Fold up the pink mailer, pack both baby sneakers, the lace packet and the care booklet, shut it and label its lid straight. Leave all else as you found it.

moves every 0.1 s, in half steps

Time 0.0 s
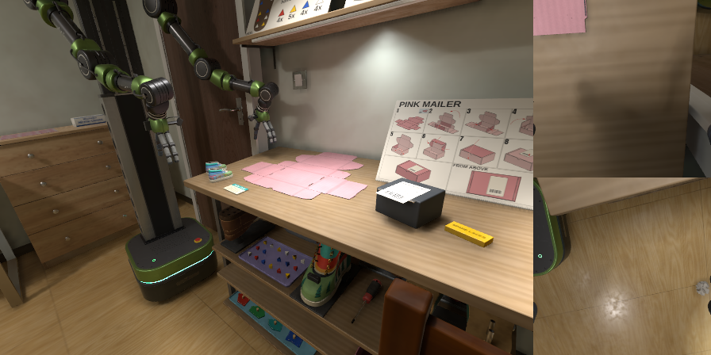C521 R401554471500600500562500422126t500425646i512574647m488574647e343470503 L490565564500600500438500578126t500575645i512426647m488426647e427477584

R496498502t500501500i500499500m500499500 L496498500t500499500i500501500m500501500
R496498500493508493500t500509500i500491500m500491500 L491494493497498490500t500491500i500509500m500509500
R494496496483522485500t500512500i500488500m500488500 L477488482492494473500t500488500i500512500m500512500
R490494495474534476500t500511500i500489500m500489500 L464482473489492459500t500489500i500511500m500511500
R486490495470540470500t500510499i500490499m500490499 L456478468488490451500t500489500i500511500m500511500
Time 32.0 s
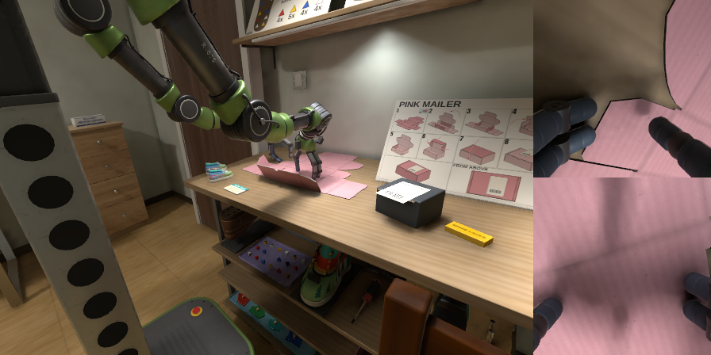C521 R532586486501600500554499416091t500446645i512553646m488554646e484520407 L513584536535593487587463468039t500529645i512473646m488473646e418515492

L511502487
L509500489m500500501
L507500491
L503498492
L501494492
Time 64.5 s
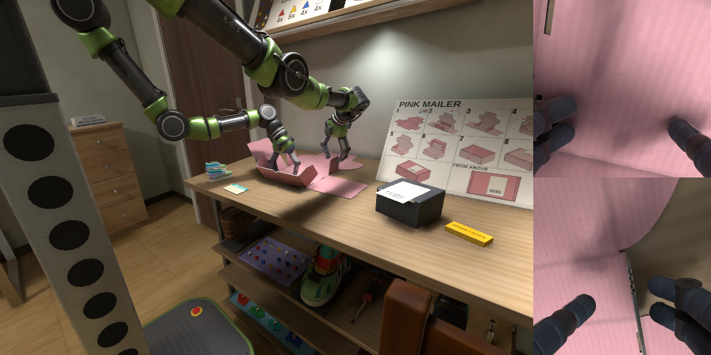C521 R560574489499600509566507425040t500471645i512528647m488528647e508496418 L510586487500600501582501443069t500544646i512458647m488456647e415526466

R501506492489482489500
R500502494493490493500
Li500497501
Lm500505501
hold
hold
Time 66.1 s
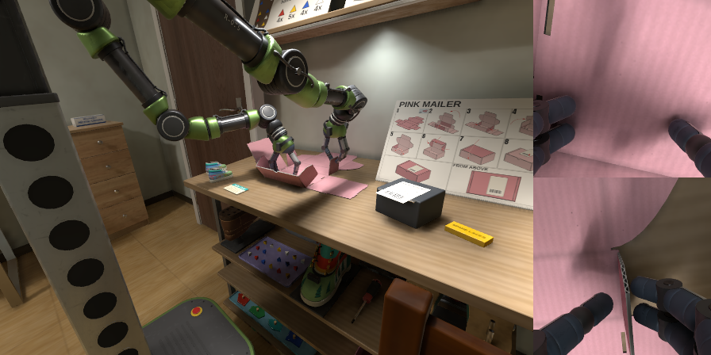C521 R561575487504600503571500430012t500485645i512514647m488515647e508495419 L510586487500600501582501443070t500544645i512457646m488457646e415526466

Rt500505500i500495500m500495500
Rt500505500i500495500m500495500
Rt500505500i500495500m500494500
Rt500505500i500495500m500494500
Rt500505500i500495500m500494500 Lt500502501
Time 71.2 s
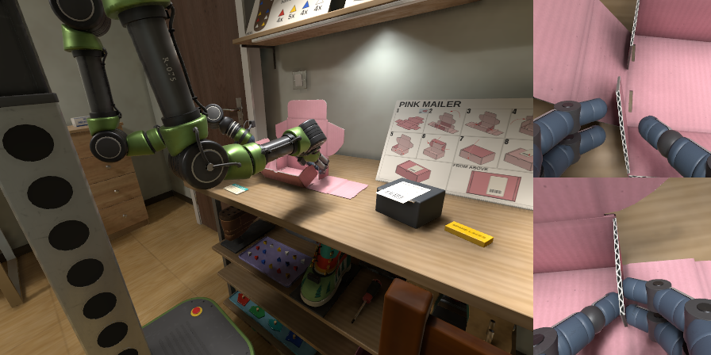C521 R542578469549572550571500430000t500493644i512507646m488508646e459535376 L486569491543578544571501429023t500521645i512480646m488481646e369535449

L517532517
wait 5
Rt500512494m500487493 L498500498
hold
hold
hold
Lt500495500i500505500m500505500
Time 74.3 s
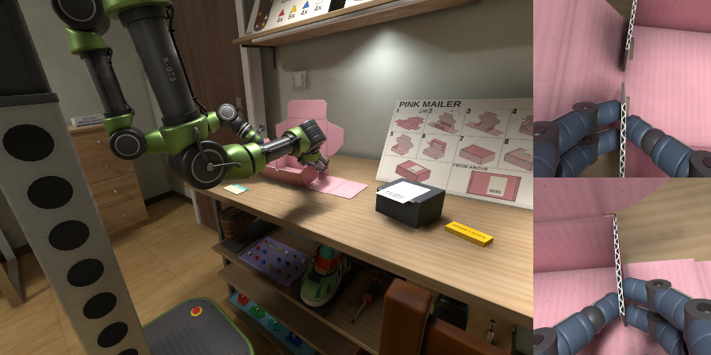C521 R542578469549572550571500430000t500493644i512508646m488508646e459535376 L491574494535587535571500429000t500508644i512492646m488494645e382536454

L527512518474500524500m500509496
L521514516478500522500
L517514515480500519500
R498508498502498496500 L511512511485500515500
R496508498509498491500 L507510507489500513500
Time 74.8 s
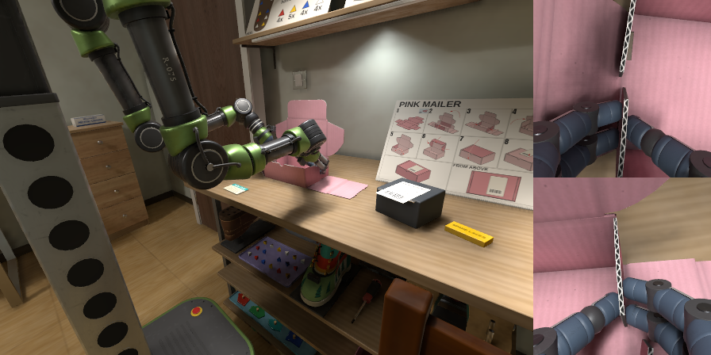C521 R542578469550571550571500430000t500493644i512508646m488508646e458535376 L496576498518597518571500429000t500508644i512493646m488493645e397533462

R496510498517500483500 L504506502493500507500
R496510498524500478500 L500504500496500504500
R496510498526500476500
R498510498524500476500
R498508498520500481500
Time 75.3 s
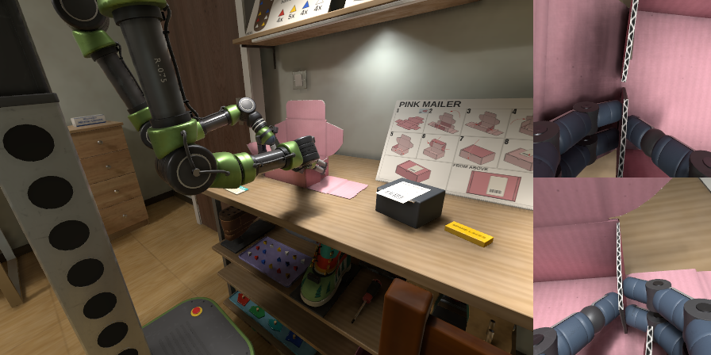C521 R541579469559553561572500430000t500493645i512508647m488507646e453536371 L497577499515598514571500429000t500508644i512493646m488493645e400532464

R500506498513502487500
R500506498
R500508498504500494500
hold
hold
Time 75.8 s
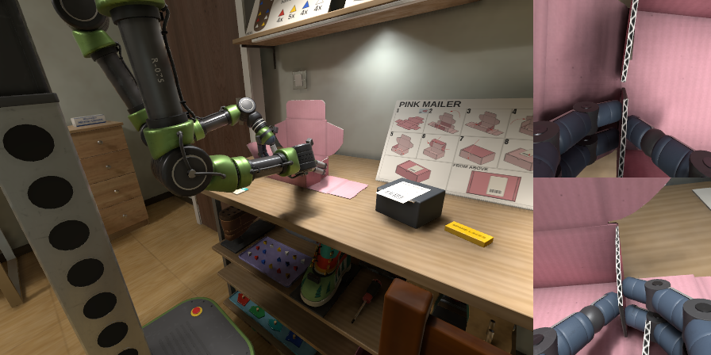C521 R541578469562547563571500430000t500492645i512508647m488507646e451536370 L497577499515598514571500429000t500508644i512493646m488493645e400532464

hold
L498498498502500500500t500492497i500506498m500508497
Ri500490495m500489495 L498490498t500497499i500502499m500503499
L496472494t500501500i500499500m500499500
L494452494t500502500i500498500m500498500
L490428495498500496500t500503500i500497500m500497500
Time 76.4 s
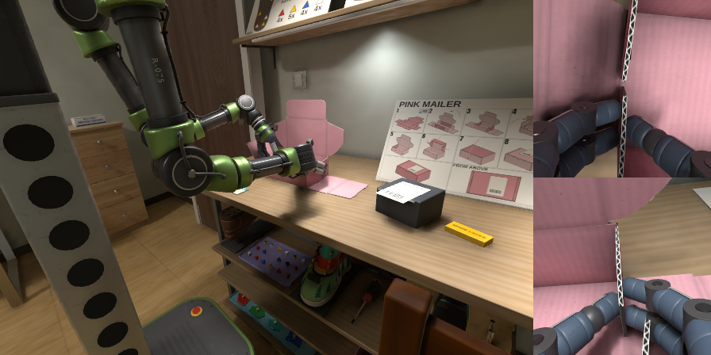C521 R541579468561547563572500430000t500492645i512507647m488507646e452536370 L496573498514598515571500429001t500510645i512491646m488491646e400532463

L484416501494500494500t500504500i500496500m500496500
L475420514487498491500t500507500i500493500m500492500
L468436528481494488500i500493500
L462452543475490484500t500505501
L462462551471488482500m500497501
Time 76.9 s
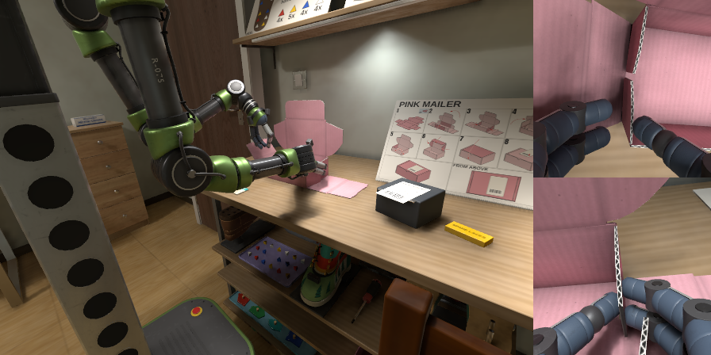C521 R541579469562546563572500430000t500492645i512507646m488507646e451536370 L491557502522597505572487432016t500517645i512483646m488484646e398532466

L463470557468488479500
L467472560466490477500
L471476562468492473500t500501500
L475478566472494472500
L472496570476494472500
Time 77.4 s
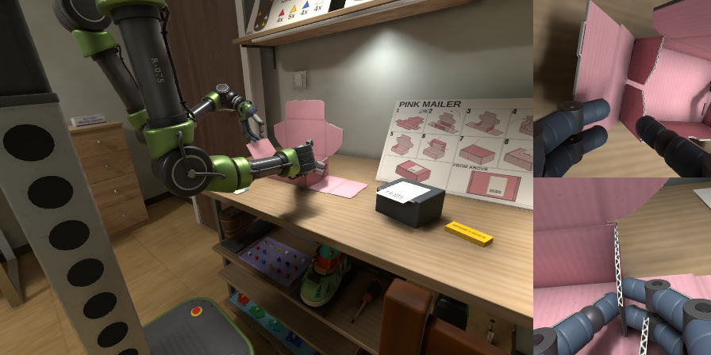C521 R541579469562546563572500430000t500492645i512507646m488507646e451536370 L485552513538591486572461443019t500519645i512482646m488482647e394532472

L470514572476492474500
L470528572476490474500
L474532570478488472500
L477542564478488472500
L480546555478486476500
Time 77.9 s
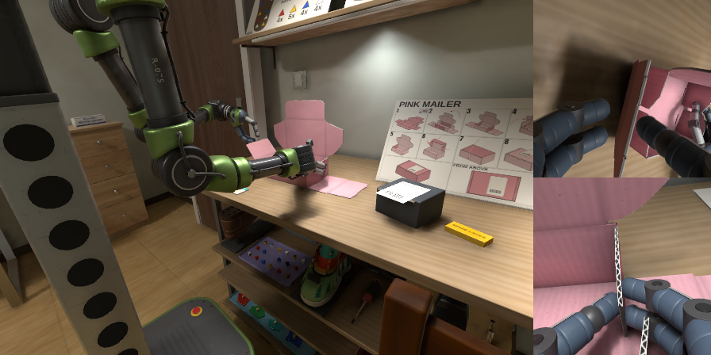C521 R541579469562546563572500430000t500492645i512507646m488507646e451536370 L479556530559575472564435459020t500519645i512482646m488482647e392530478

L485534535485490485500
L493516515
Ri500490495m500490496 L498504502
hold
hold
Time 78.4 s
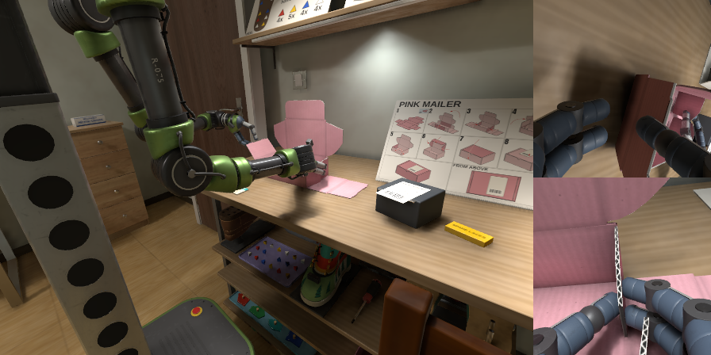C521 R541579469562546564572500430000t500492645i512507646m488507646e451536370 L478561535566569470560428466020t500519645i512482646m488482647e391530481

hold
L498500498500500498500t500504500i500495500m500496500
Lt500513500i500487500m500487500
L496502498500502498500t500519500i500480500m500480500
L498502498500502496500i500484500
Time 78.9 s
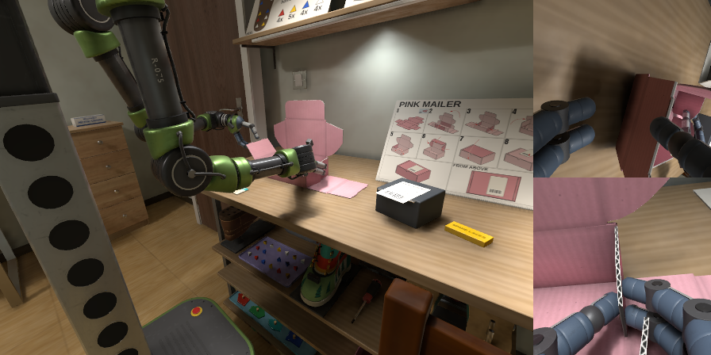C521 R541579469562546563572500430000t500492645i512507646m488507646e451536370 L477561535566569470560427466047t500533646i512468646m488468647e391530481

L498502498500504496500
L498500496500504496500
L498502498500502496500m500499500
L500510498500500496500
L502536494498496500500
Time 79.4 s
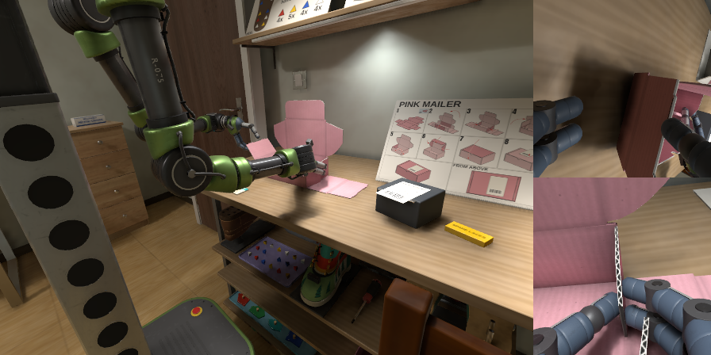C521 R541579469562546563572500430000t500492645i512507646m488507646e451536370 L477562535568566469557425465059t500539645i512462646m488462647e391530481

L505562488498494506500
L514564479
L526550472
L535536467502500502500
L537526465504500500500
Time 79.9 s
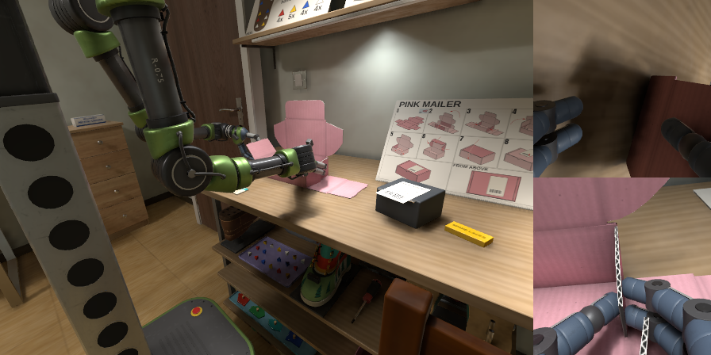C521 R541579469562546563572500430000t500492645i512507646m488507646e451536370 L482574530567568470560427467059t500539645i512462646m488462647e392530480

L537506465508500497500
L539484465513502493500
L545468461515504491500
L552462458519506493500
L554466454520506496500
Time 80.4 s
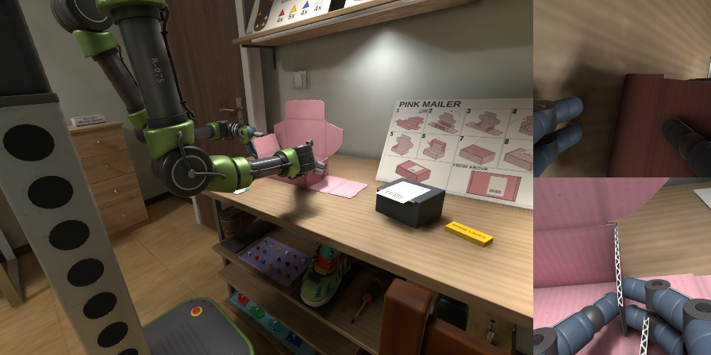C521 R541579469562546563572500430000t500492645i512507646m488507646e451536370 L492570521569568475556429458059t500539645i512462646m488462647e393531475

Ri500489495m500491497 L554472452522504498500
L550482454524500500500
L546490457526498502500t500501500
L541494461528496504500
L537494461530494504500
